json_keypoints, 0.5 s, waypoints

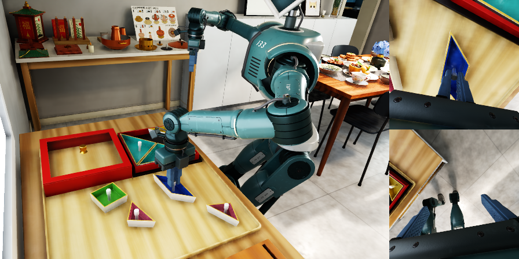R 373 -185 236, 0 0 -100, 0 -100 0, 110. L 348 405 48, 0 0 -100, -72 -69 0, 13. Base. Camera 255 1090 617, 6 -87 -49, -99 -11 8
{"right": {"points": [373.1, -184.8, 355.7, 373.1, -119.8, 235.8, 373.0, -249.8, 235.7]}, "left": {"points": [348.1, 405.4, 168.1, 336.1, 394.0, 48.1, 359.6, 416.6, 48.1]}, "base": [0.0, 0.0, 0.000]}

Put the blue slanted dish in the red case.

{"right": {"points": [373.2, -184.8, 355.6, 373.2, -119.7, 235.6, 373.2, -249.7, 235.6]}, "left": {"points": [348.5, 398.6, 188.0, 340.9, 391.6, 68.0, 355.4, 405.3, 68.0]}, "base": [-0.1, 0.0, 0.000]}
